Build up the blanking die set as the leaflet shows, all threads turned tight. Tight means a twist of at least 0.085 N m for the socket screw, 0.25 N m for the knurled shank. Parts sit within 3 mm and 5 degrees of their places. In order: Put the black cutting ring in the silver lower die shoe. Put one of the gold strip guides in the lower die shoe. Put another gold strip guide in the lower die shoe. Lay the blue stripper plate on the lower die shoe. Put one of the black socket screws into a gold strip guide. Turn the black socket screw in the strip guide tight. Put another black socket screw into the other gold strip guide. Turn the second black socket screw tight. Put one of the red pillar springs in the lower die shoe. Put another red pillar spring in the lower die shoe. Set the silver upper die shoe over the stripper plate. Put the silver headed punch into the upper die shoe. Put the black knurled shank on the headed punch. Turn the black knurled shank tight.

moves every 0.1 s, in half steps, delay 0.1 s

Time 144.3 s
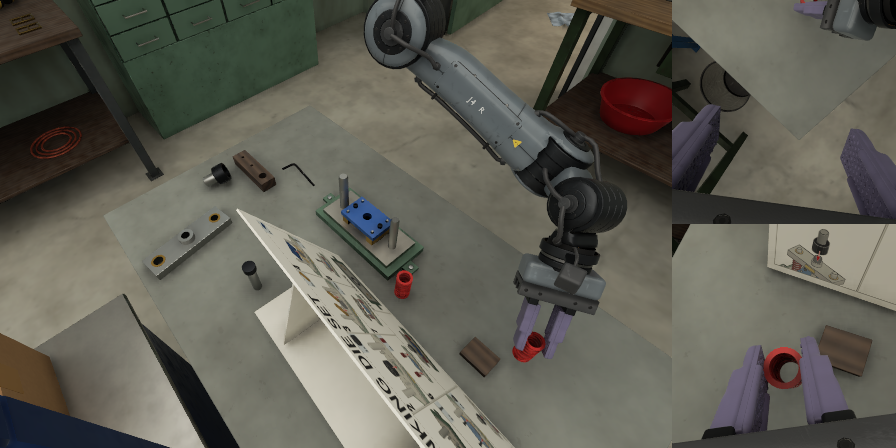C552 R564637298478578442406500535027e521563388 L600583291486599492527511596094e675480304

R439460573500506500500
R437462572500506500500
R435462572500506500500
R435462572500508502500
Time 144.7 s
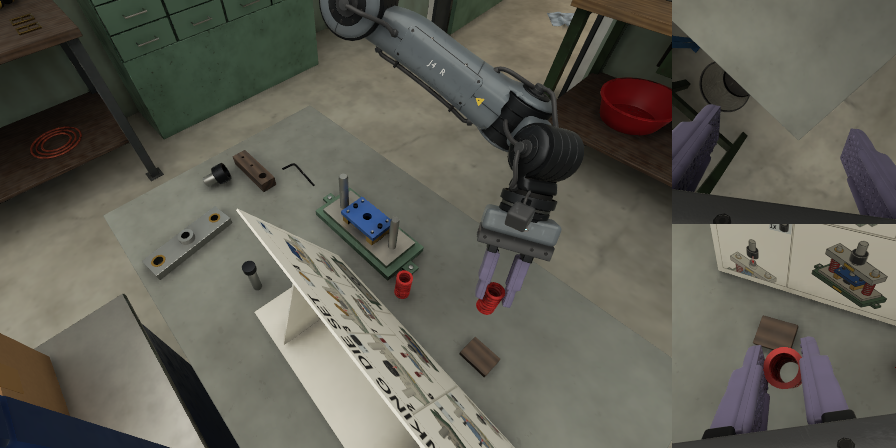C552 R550628314476578443408501539027e506557397 L600583291486599492527511596094e675480304

R435462572500508502500
R437462572500506500500
R435462572500506500500
R435462572500506500500
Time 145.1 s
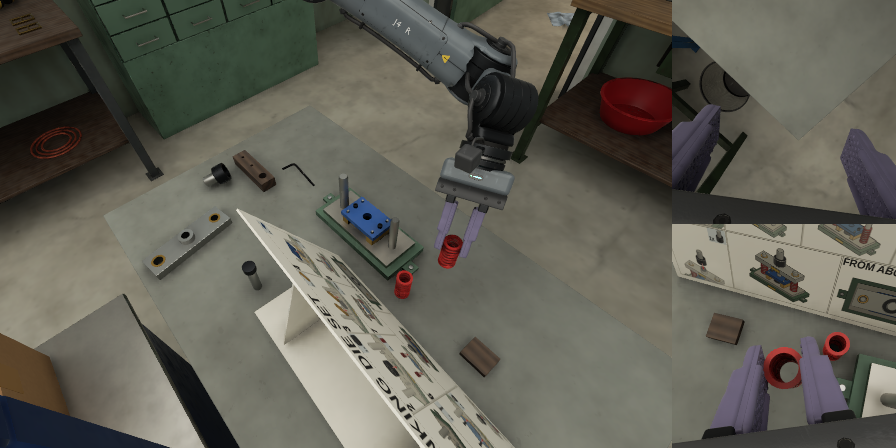C552 R536619331473578444410501544027e492546406 L600583291486599492527511596094e675480304

R437462570500506502500
R437472568500506502500
R444486563500506500500e463438526
R462508542500504500500e482464521
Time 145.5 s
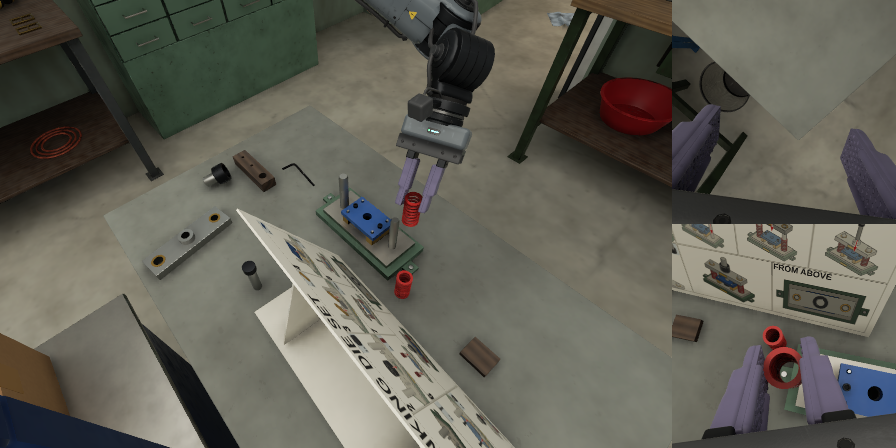C552 R522612346470578445412500548027e480531412 L600583291486599492527511596094e675480304

R482526519
R497522504
hold
R500500500
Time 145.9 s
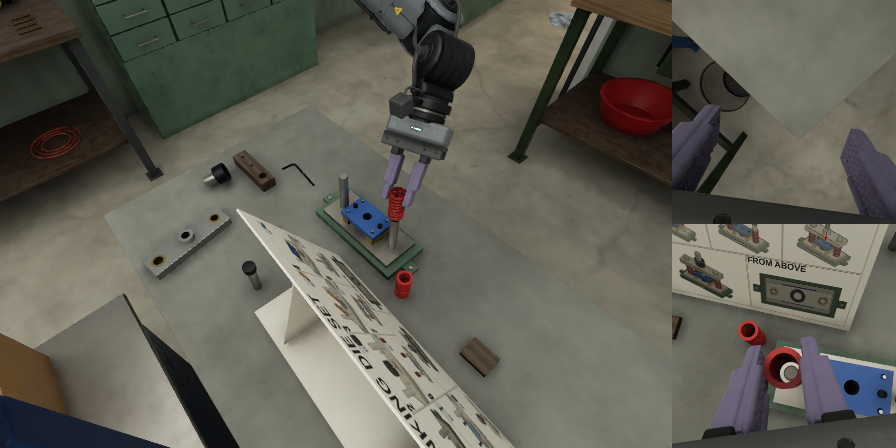C552 R519616350470578445413500549027e478527415 L600583291486599492527511596094e675480304

hold
R500502500
R500514498500502500500
R500530498
R500544500
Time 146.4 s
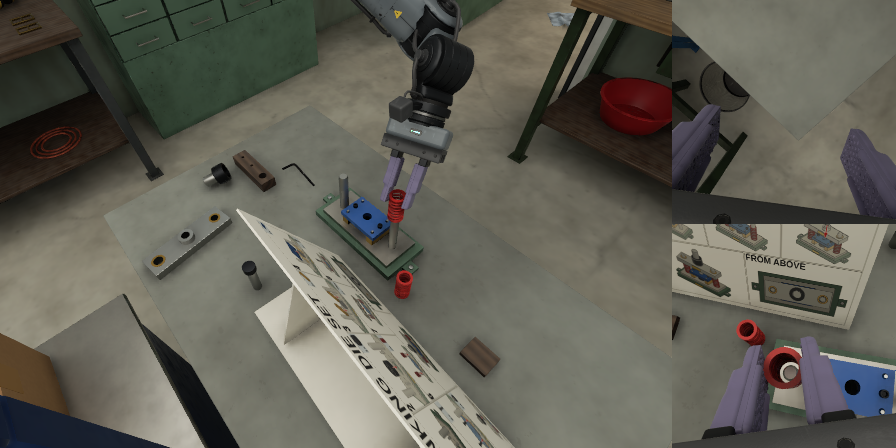C552 R519618350469578446413500550027e478528415 L600583291486599492527511596094e675480304

R500552502
R500556500
R500558500
R500554500
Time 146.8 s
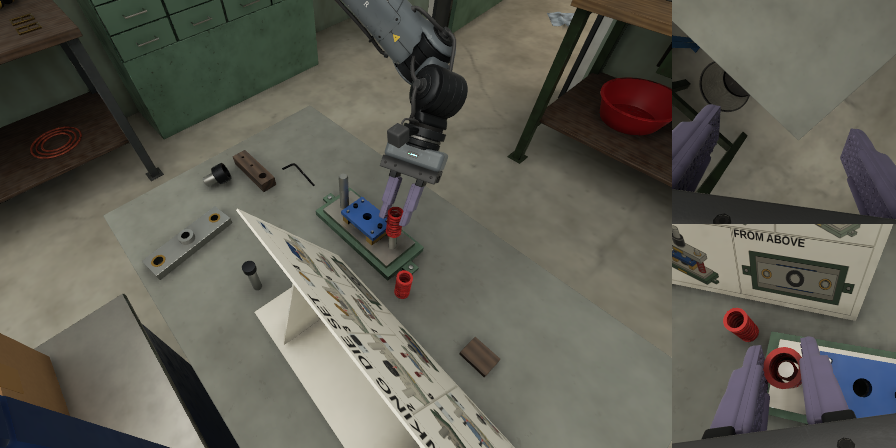C552 R519630350469578446413500550027e482533415 L600583291486599492527511596094e675480304

R502548500
R500534500
R500522502
R500512502
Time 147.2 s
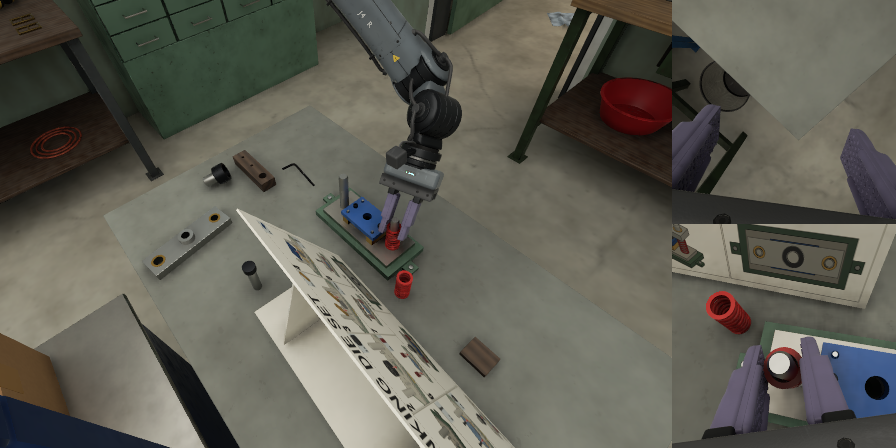C552 R519639350469578446413500550027e486538415 L600583291486599492527511596094e675480304

hold
hold
R502502500500500500511
hold
hold
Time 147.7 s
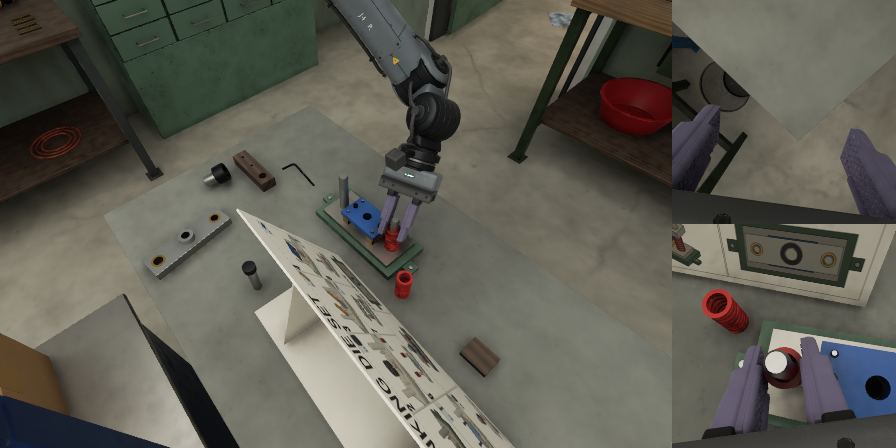C552 R519640350469578446413500550027e487538415 L600583291486599492527511596094e675480304

R500500500
hold
hold
hold
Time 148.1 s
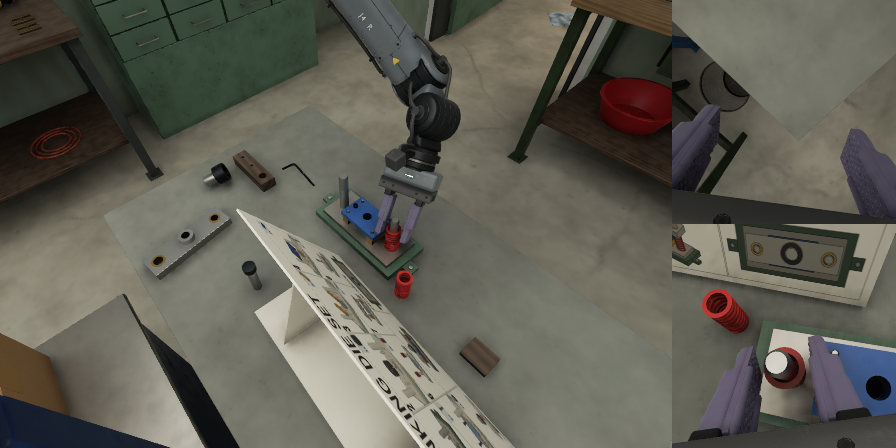C552 R519640350469578446413500550038e487538415 L600583291486599492527511596094e675480304

R500480500
R500460500
R500444498
R503438494500502502514
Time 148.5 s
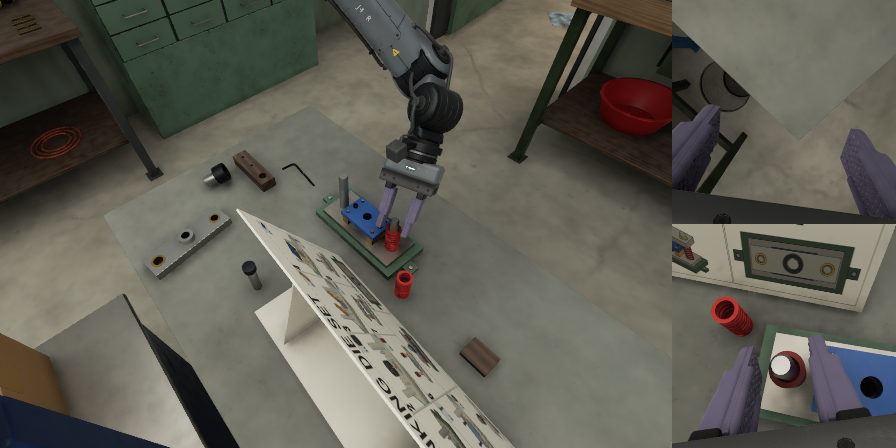C552 R519634350469578446413500550038e485536416 L600583291486599492527511596094e675480304

R508448475500512502500
R516464454498524502500
R525488439495532503500
R527512438497532504500
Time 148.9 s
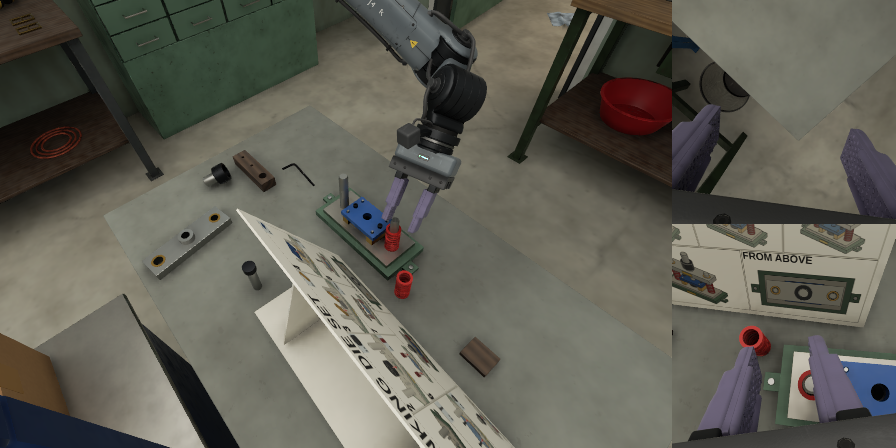C552 R521624343462577449420500560042e486538415 L600583291486599492527511596094e675480304

R520528445497530504500e593580479
R508536455495526503500e584562486
R500536476498516502500e550536490
R494530487e519512495
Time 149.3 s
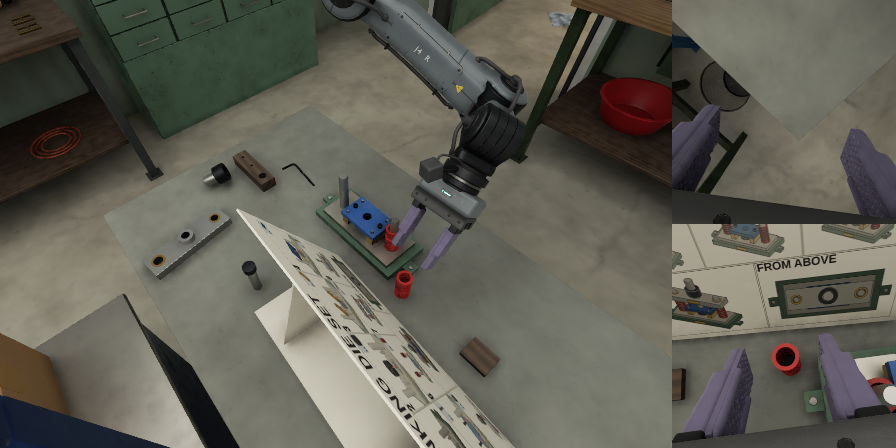C552 R525631332450575457434500575052e505555410 L600583291486599492527511596094e675480304

R493516495e504502499
R498504500500500500500e500500498
R502500500
hold
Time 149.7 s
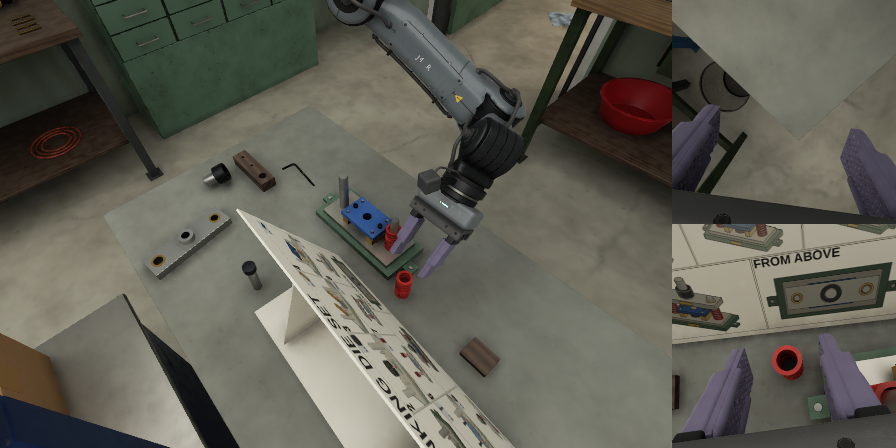C552 R524633331449575457435500576052e507557410 L600583291486599492527511596094e675481304

R498502498
R493516495
R488530488498500502500
R488542486
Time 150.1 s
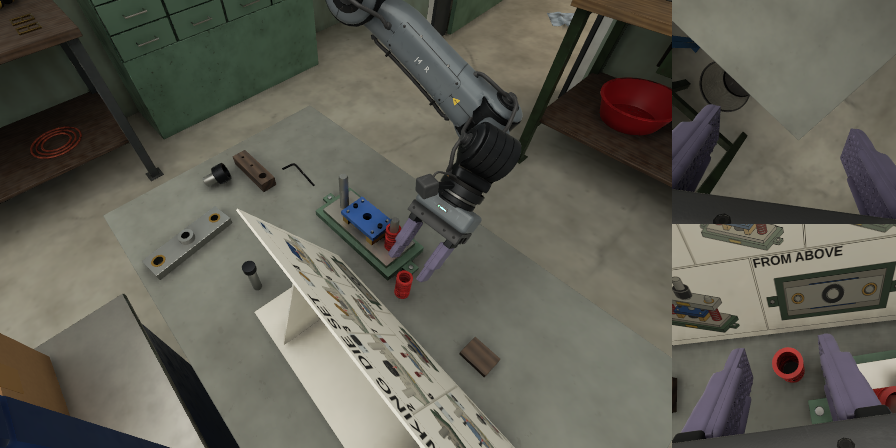C552 R523636330449575457435500576052e507557409 L600583291486599492527511596094e675480304

R492548490
R494540497
R498528500
R500514500
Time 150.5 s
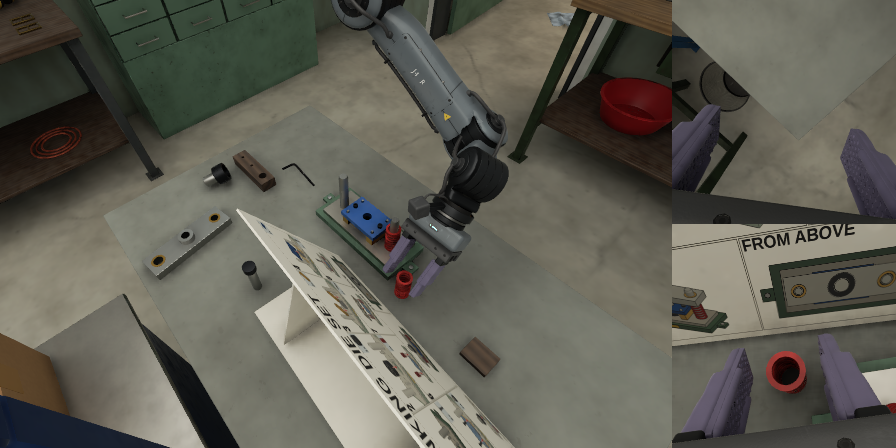C552 R521645328449574457435500576052e510558409 L600583291486599492527511596094e675480304

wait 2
R500500500500500500460
R500500500500500500460
R500500500500500500460
hold
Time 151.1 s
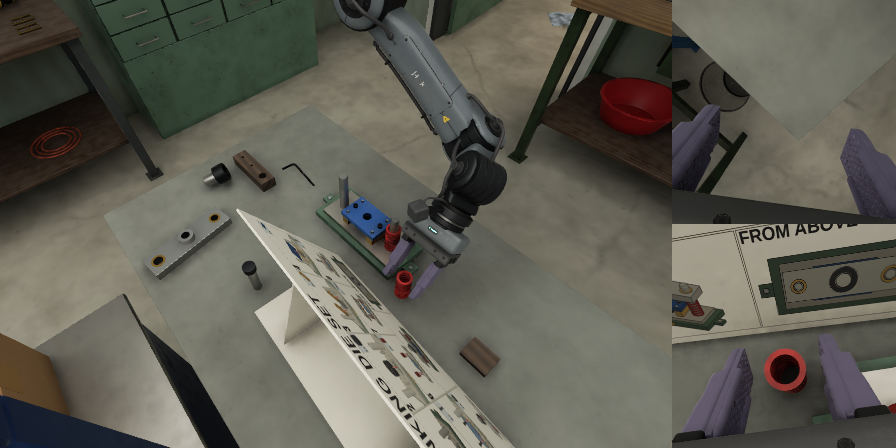C552 R521646328449574456435500576052e510559409 L600583291486599492527511596094e675480304

hold
R500500500500500500460
hold
hold
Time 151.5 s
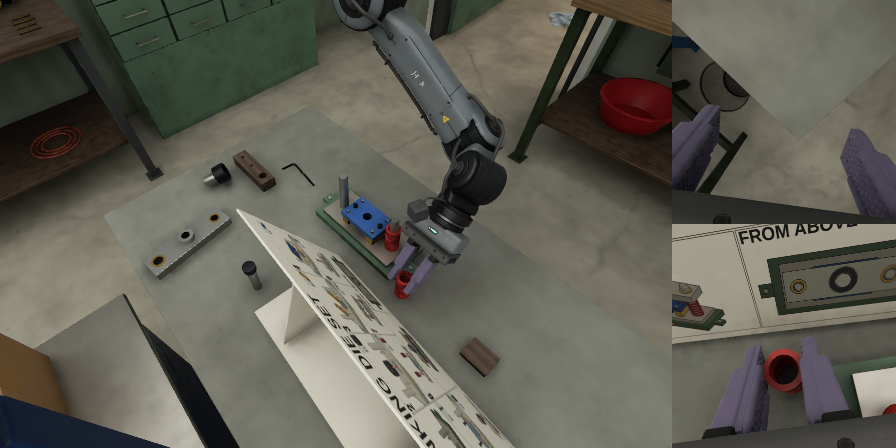C552 R521646328449574456435500576027e510559409 L600583291486599492527511596094e675480304

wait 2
R500478502
R499456504
R492436511500496500500
R486422522500492500500
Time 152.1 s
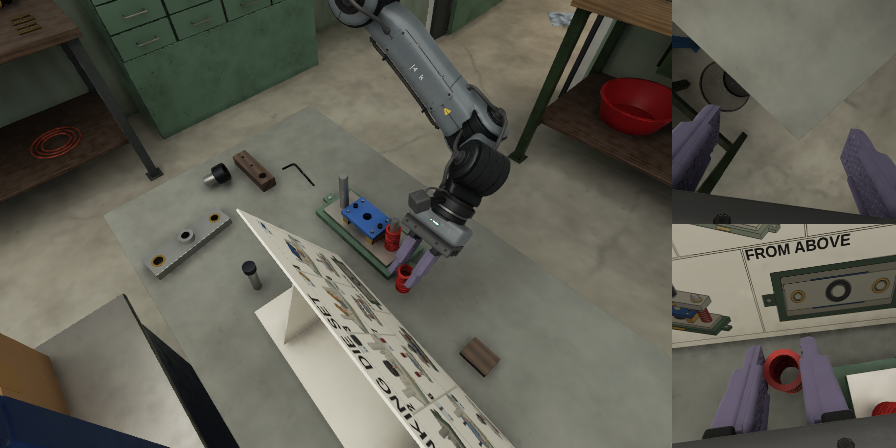C552 R521640329449574456435500576027e508557409 L600583291486599492527511596094e675480304

R479420537500488500500
R473426548500486500500
R468432557500486500500
R464440565500486500500
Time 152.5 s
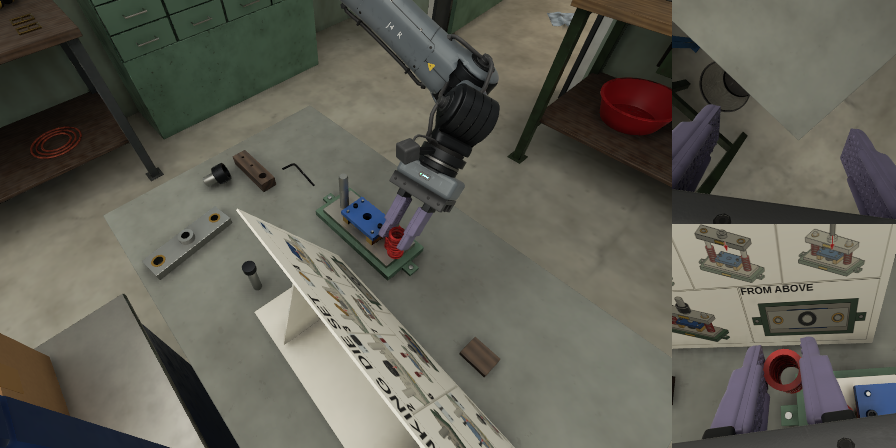C552 R516622338454575452428500570027e495547414 L600583291486599492527511596094e675481304

R461448570500486500500
R459454574500486500500
R457460576500486502500
R458466576500486502500
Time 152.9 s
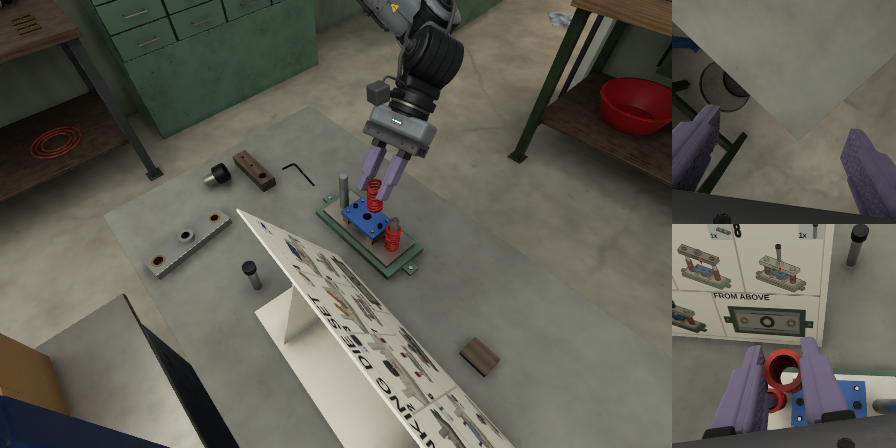C552 R508611354459575447421500561027e479526419 L600583291486599492527511596094e675481304

R458476580500486500500
R456488578500486500500
R462514567500488502500
R473538550500490502500
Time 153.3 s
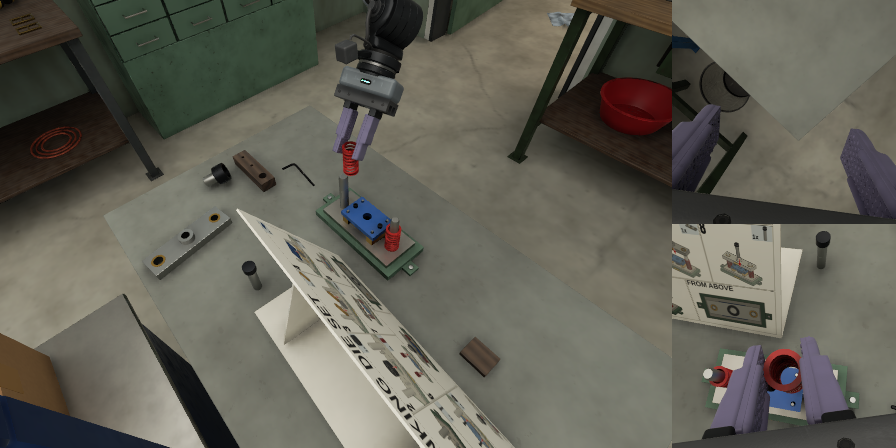C552 R498607371465574443415500552027e469507417 L600583291486599492527511596094e675481304

R489542529
R496534511
R498520500
hold
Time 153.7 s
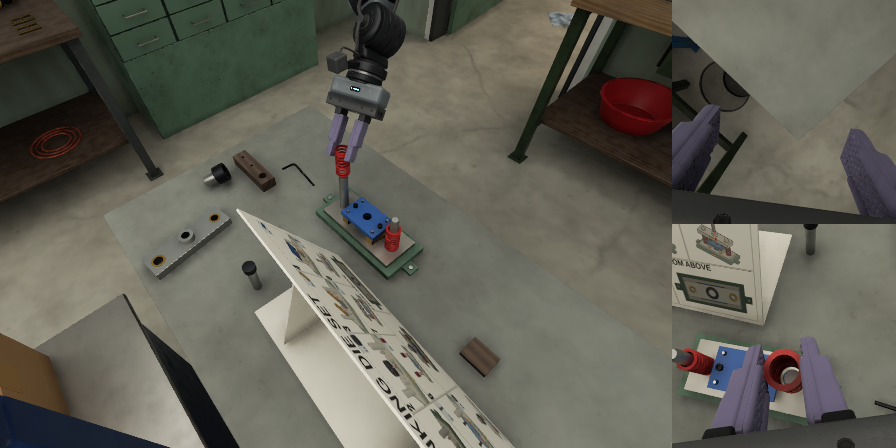C552 R496615377466574442413500550027e470508419 L600583291486599492527511596094e675480304

hold
hold
R500516500
R500534500498498500500
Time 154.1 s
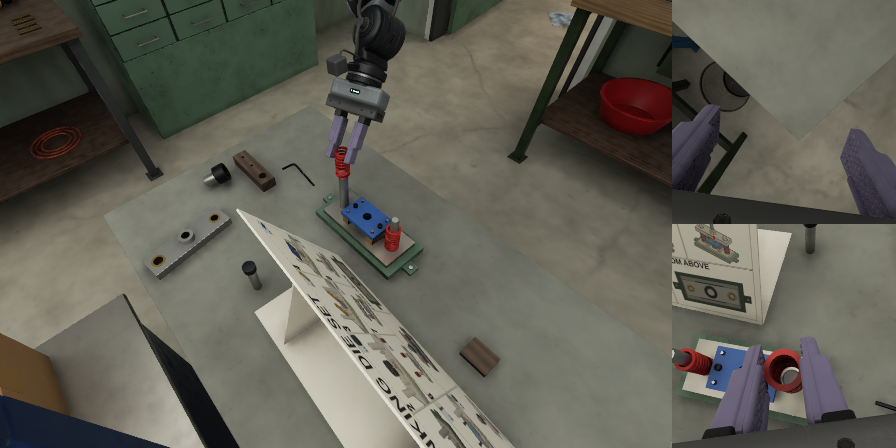C552 R496616376466574442413500550027e471509419 L600583291486599492527511596094e675480304

R502546500
R500554500
R502558500
R502556500
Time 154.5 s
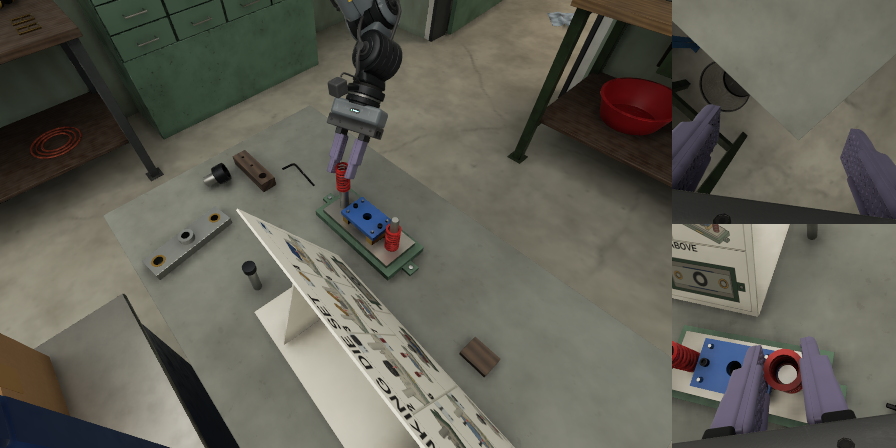C552 R496627376467574441413500549027e474515422 L600583291486599492527511596094e675480304

R500552502
R500546502
R500534500
R500522500
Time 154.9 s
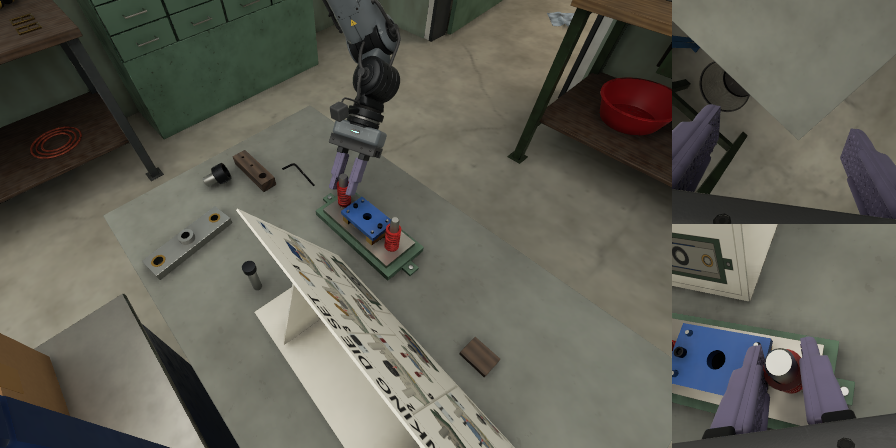C552 R496638376467574441413500549027e479523425 L600583291486599492527511596094e675480304

R500510500
hold
hold
R500500500500500500511
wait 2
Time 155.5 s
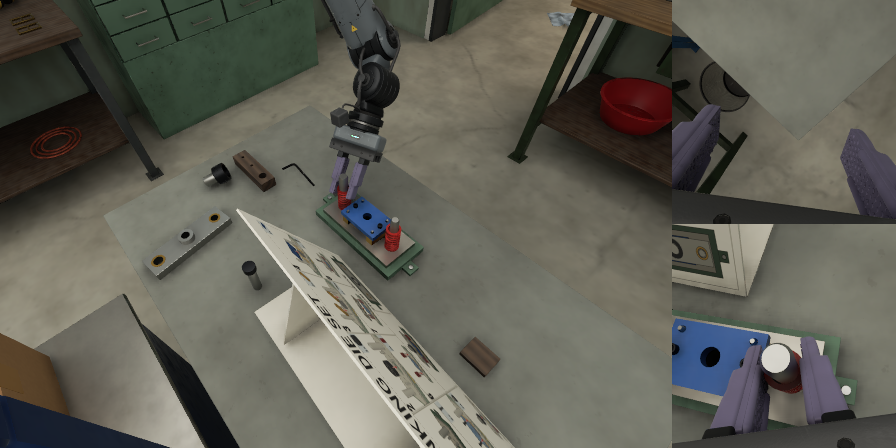C552 R496640376467574441413500549027e480525425 L600583291486599492527511596094e675481304

hold
hold
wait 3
R500482500
R500460500
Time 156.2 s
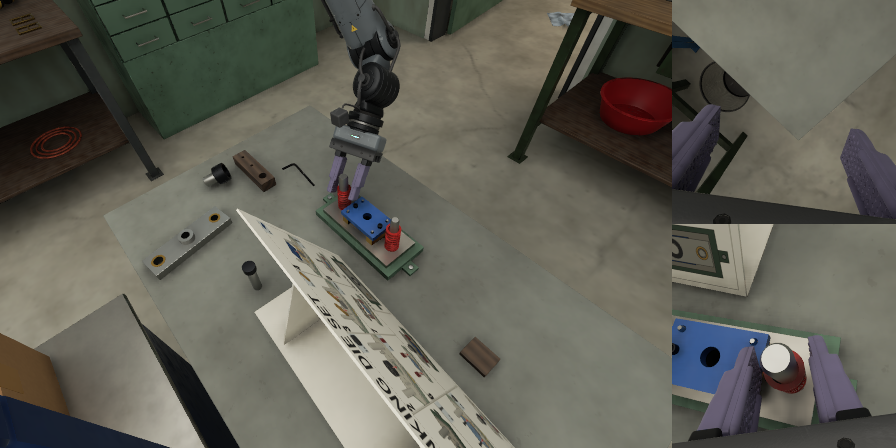C552 R496640376467574441413500549038e480525425 L600583291486599492527511596094e675480304

R498446500
R499436496
R499428484
R497422469
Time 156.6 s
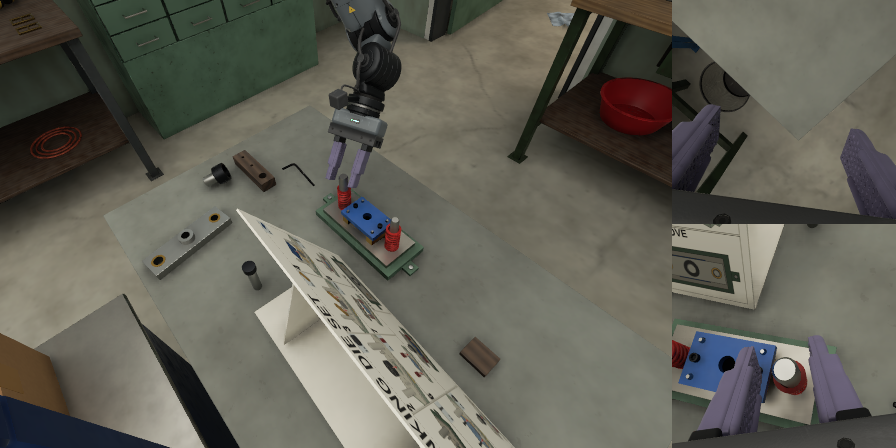C552 R496629376467574441413500549038e475518423 L600583291486599492527511596094e675481304

R496422455
R497426447
R498432443
R497438445
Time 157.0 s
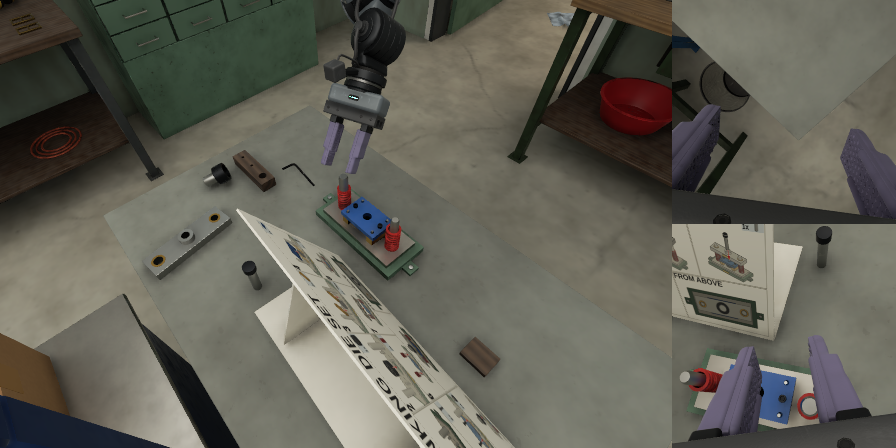C552 R495612367467574441413500549038e469505415 L600583291486599492527511596094e675481304

R496450453
R498466467
R499482484
hold
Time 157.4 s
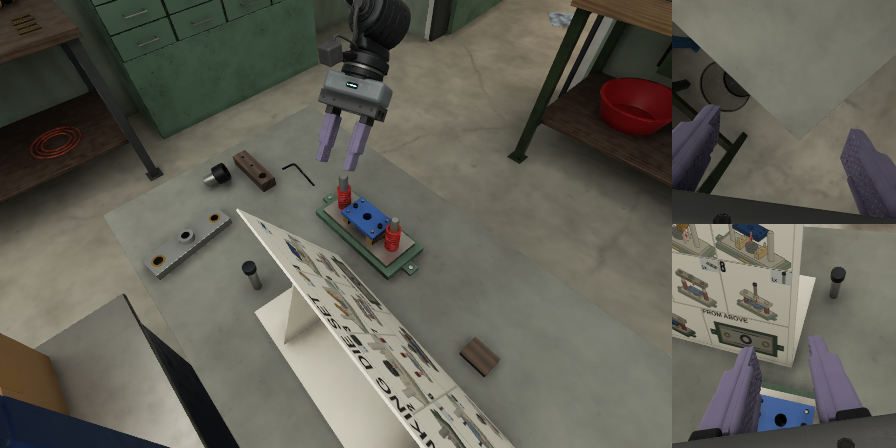C552 R494601357467574441413500549038e466496408 L600583291486599492527511596094e675481304

hold
hold
R500504500 L500504500
R500516500e500514498 L500516500e500516500
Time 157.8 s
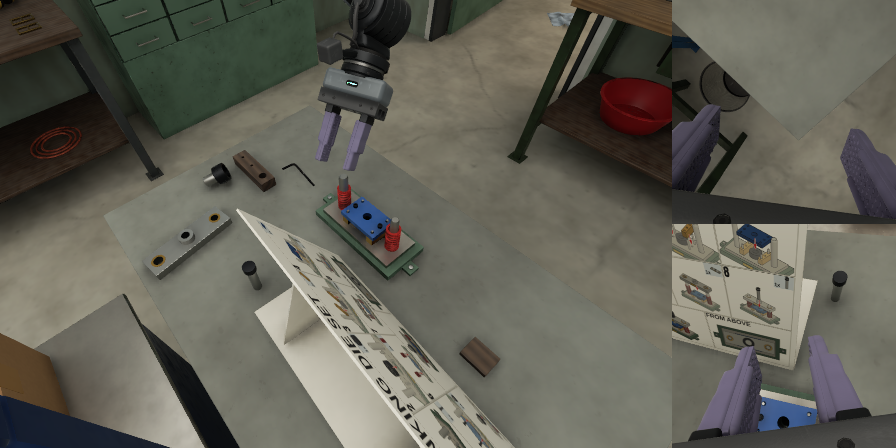C552 R494600357467574441413500549038e465495408 L600583291486599492527511596094e675480304

R500532498e500530500 L500532500e500530500
R500546498e501544504 L500546502e498542500
R500544502e501542504 L500542500e498540500
R500536500e500536500 L500536500e500536500
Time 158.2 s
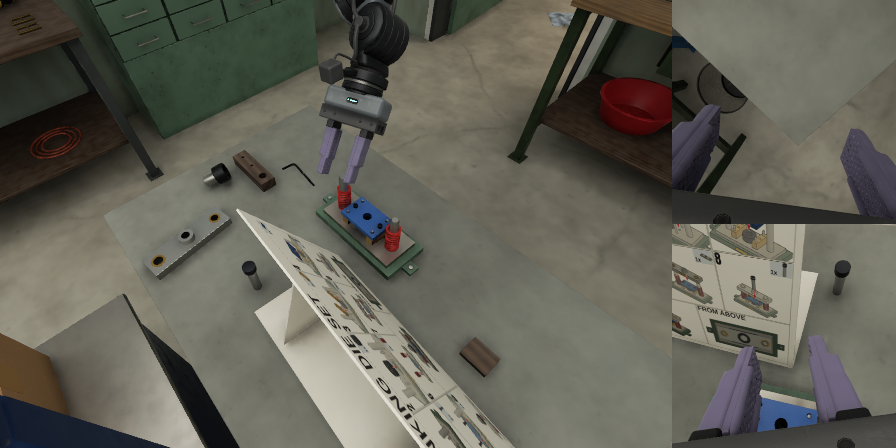C552 R494608356467574441413500549038e466502408 L600591291486599493527511596094e675487304

R500530500e498530498 L500530498e502532500
R500534500e498532500 L500534500e502532502
R500536502e500536500 L500536500e500536500
R500536500e500536500 L500536500e500536500
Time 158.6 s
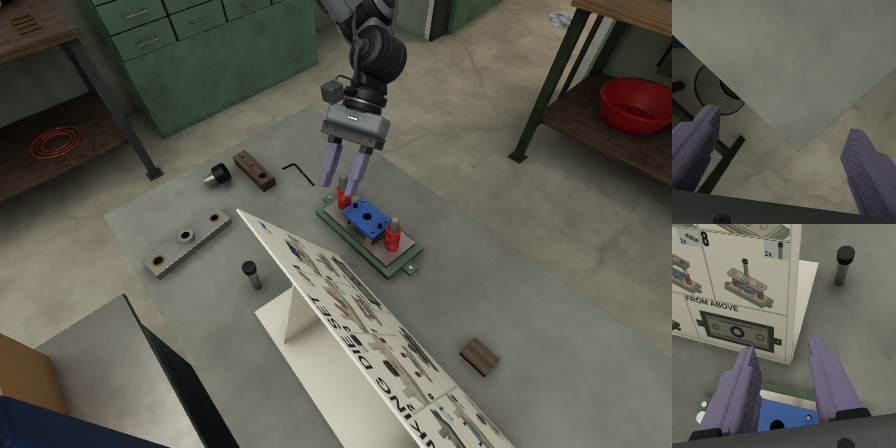C552 R494616357467574441413500549038e466509408 L600598291486599492527511596094e675494304

R500532500e500532498 L500532500e500532500
R500522500e498524498 L500522500e502524502
Re497510493 Le502514500
hold
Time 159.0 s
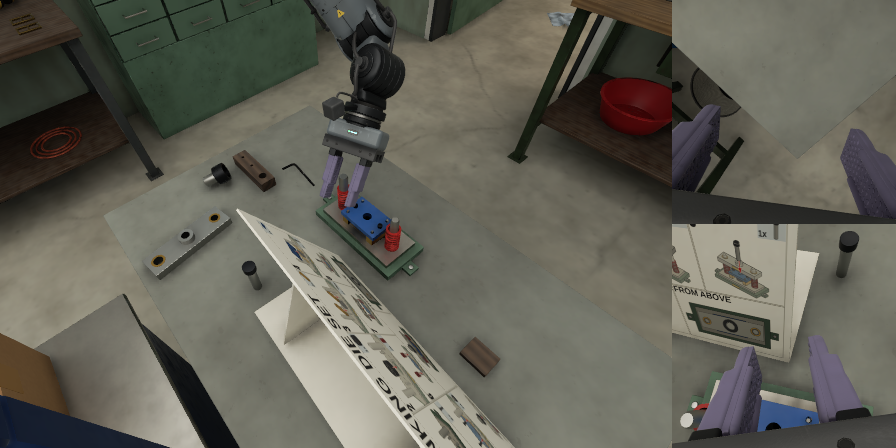C552 R494621357467574441413500549038e466516408 L600604291486599492527511596094e675501304

hold
hold
R500502500
R492504499502502498540
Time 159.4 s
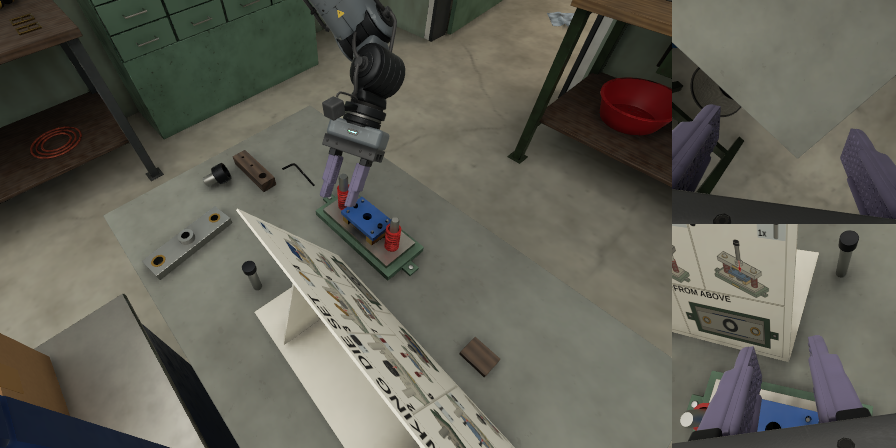C552 R494621357467574441413500549038e465516407 L600604291486599492527511596094e675502304

R474508500
R451512502505504497500
R432518507507504495500
R416522506507506493500
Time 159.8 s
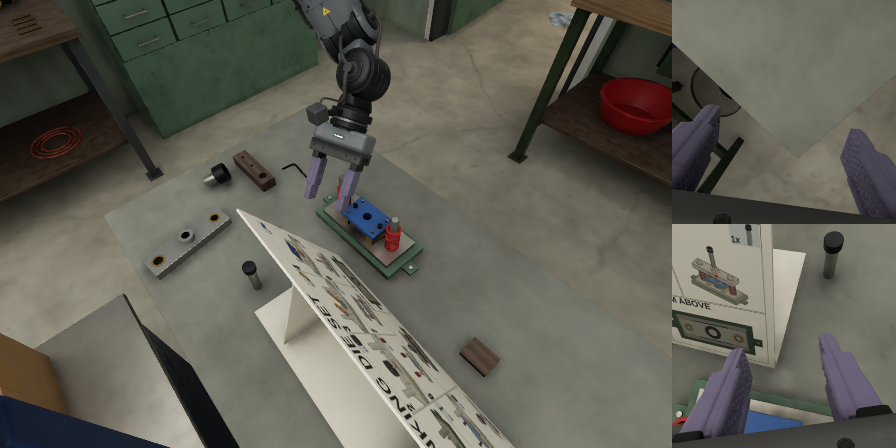C552 R487623357467576444414501551061e465511405 L600604291486599492527511596094e675502304

R410524507509506493500e498446463
R408524506511506494500
R408526506512508492500
R406524506509508493500
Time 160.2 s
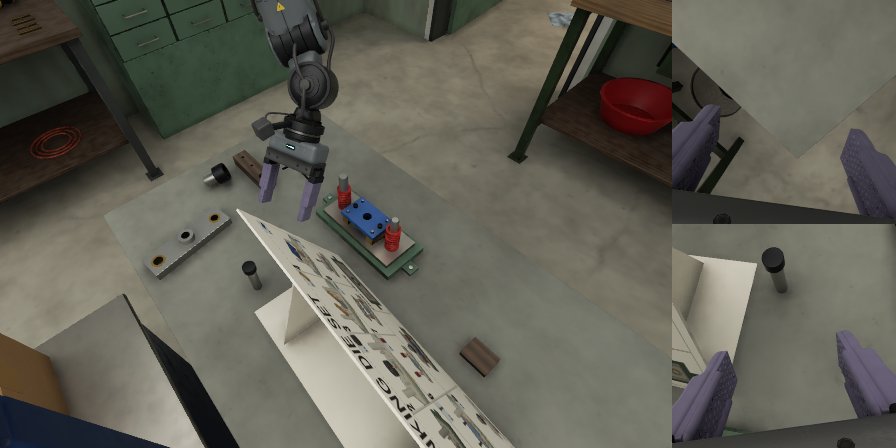C552 R467629358469581450416501555078e464500398 L600604291486599492527511596094e675502304

R408524506509506493500
R408524506509508493500
R408524506509508493500
R408526506509506493500
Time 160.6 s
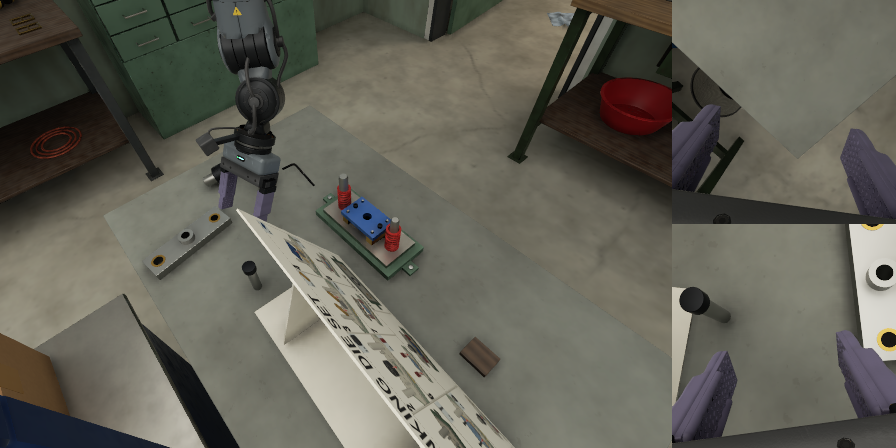C552 R446634360471586458420502560078e464498396 L600604291486599492527511596094e675502304

R408524506511506496500
R410522507511508496500
R418522504509508495500
R430520506507506495500
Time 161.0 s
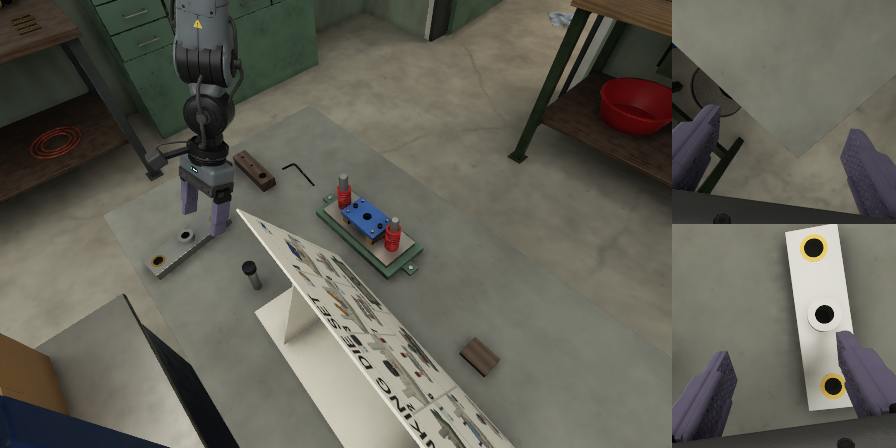C552 R426640361472590466423501564078e464504399 L600604291486599492527511596094e675502304

R448514505505504497500
R469508503504502499500
R486504500
hold
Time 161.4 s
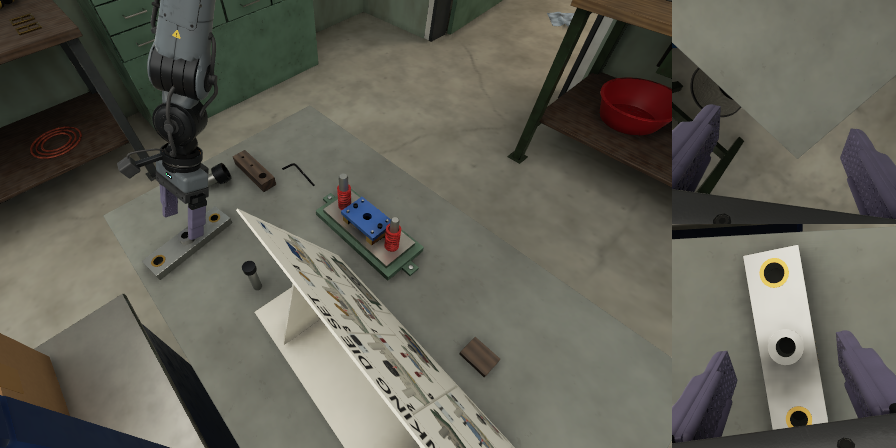C552 R416642362474592470425500566078e464511402 L600604291486599492527511596094e675502304

hold
R497516495
R493532491
R495544491500500502500
